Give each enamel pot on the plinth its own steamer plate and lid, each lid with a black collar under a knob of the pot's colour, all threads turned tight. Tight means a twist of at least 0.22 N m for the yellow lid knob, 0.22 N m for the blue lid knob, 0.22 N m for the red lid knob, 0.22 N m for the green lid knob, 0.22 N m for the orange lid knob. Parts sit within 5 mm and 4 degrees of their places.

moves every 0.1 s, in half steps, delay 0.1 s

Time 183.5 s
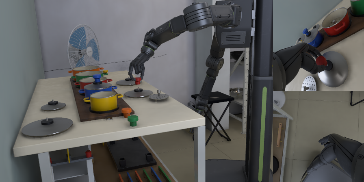C513 R587683704456563436507573568080t513490603i518589604m503590605r489590602l476588586e627569702 L497560565500600500586500550028t513481604i520440605m505441604r491464547l482465542e557496515

L503512499
L502512501
L502514501
L502514501
L502512501
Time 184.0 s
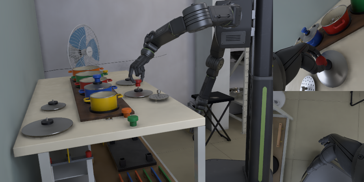C513 R587683704456563436507573568080t513490603i518589604m503590605r489590602l476588586e627569702 L497563565500600500586500550028t513481604i520440605m505441604r491464547l482465542e556497515

L502510501
L504508501
hold
hold
L502498501
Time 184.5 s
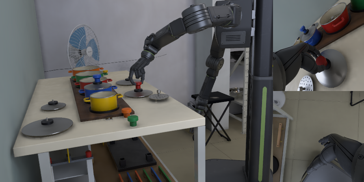C513 R587683704456563436507573568080t513490603i518589604m503590605r489590602l476588586e627569702 L497565565500600500586500550028t513481604i520440605m505441604r491464547l482465542e556498516

hold
hold
L502500501502526501500
L502502501502552501500
L501504498502582501500
L501502498500602500500e557496458
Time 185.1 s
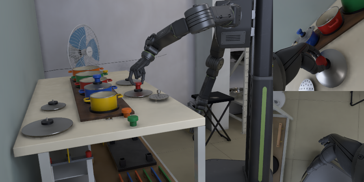C513 R587683704456563436507573568080t513490603i518589604m503590605r489590602l476588586e627569702 L497566566500600500594500535028t513481604i520440605m505441604r491464547l482465542e558498514

L503504499500614500500
L503506499500618500500t500476493
L503506499502616501500
L501508498502612501500
L501508498504610501500
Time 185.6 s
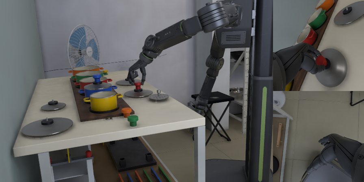C513 R587683704456563436507573568080t513490603i518589604m503590605r489590602l476588586e626569702 L497566566502600499586498449028t512481604i520440605m504441604r491464547l482465542e569498507

L501510498504608501500
L501510498504610501500
L501508498504614501500e448504533
L503508499504620501500
L502506501504622501500
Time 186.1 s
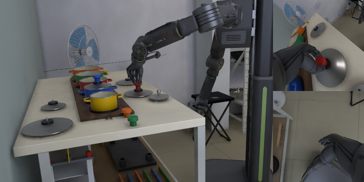C513 R587683705456563436507573568080t513490603i518589604m503590605r489590602l476588586e626569702 L497566566500600499532499405028t512481604i520440605m504440604r491464547l482465542e564498509

L503504499503614499500
L503502499503600499500t502478493i499512497
L503500497501574498500t501489498i500506499m500506499
L501496496500546500500t500501500i499500500m500501500
L503496497498508499500i500499500m500499500e492494506
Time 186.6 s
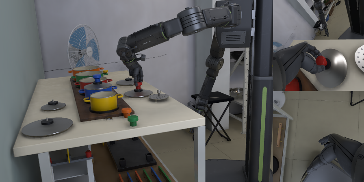C513 R587683704456563436507573568080t513490603i518589604m503590605r489590602l476588586e626569702 L497566565500600501460501408029t513482604i520439605m504440605r491464547l482465542e551500521

L503496499498468499500t499501500i500498500m500498500e517490483
L504496501500432500500t500501500i500498500m500498500
L503496503500402500500t500503500i500497500m500497500
L503496503500386500500t501506500i500496500m500495500r500500501l500501501
L501498503502378501500t501505500m501496500r500502505l500502504
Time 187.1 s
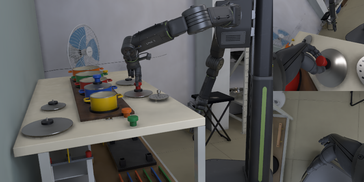C513 R587683704456563436507573568080t513490603i518589604m503590605r489590602l476588586e627569703 L497566565500600499497499400036t512485604i520436605m504437605r491464547l482465542e556499515

L501498503502378501500t500503500r500501504l500501503e561486458
L501496503502380501500r500502506l501501505
L501496504504384501500
L501496504503386503500r500501504l501501503
L501494504503386503500t500499500
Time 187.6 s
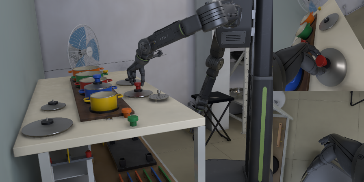C513 R587683704456563436507573568080t513490603i518589604m503590605r489590602l476588586e626569702 L497566565502600499579498439042t512489604i520434605m505433605r492466554l482467549e569497507

L497494501501380504500l500500501
L496494499501376504500l500500501
L496494499501374504500
L498496499499378504500t500496500i500504500m500503500
L501496498497390503500t500495500i500505500m500509500e431498552
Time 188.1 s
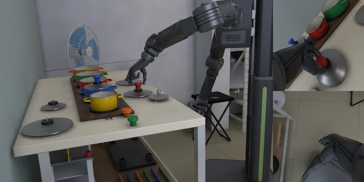C513 R587683704456564436507573568080t513490603i518589604m503590605r489590602l476588586e626569702 L497566565502600501599498512042t512488604i520434605m505433605r492466555l482467550e565497509

L503496499497410503500t500495500i500505500m500504500
L503496499497442501500t500496500i500505500m500504500
Lt501500500i500503500
Lt501490498i499504499m500505499r500500499l500500499
Lt502481495i499508498m500509497r500500497l501500498
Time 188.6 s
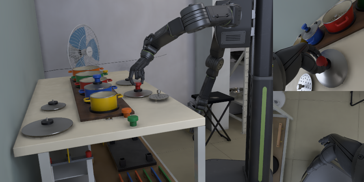C513 R587683704456563436507573568080t513490603i518589604m503590605r489590602l476588586e626569702 L497566565500600501582500557032t512484605i520440605m505440605r492466555l482467550e555497517

Lt503475492i499511497m499511496
Lt502477493i499511497l501500498
Lt502476493i498513497m499512496r500500498l501500498
L502500501500518500500r500500498
L502502501500544500500m500512496r500500498l500500498
L502504501500576500500r500500498l500500498
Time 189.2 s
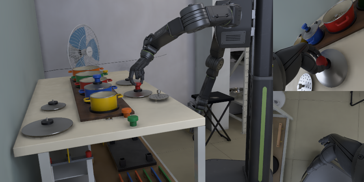C513 R587683704456563436507573568080t513490603i518589604m503590605r489590602l476588586e626569702 L497566565500600500583500556028t512481604i520440605m504441605r492466552l483467547e555497517

L500504500500600500500
L500506500500614500500r500500498l500499498
L500508500500620500500
L502510501500620500500e538494475
Re504500508 L502510501502618501500r500499499l500499499
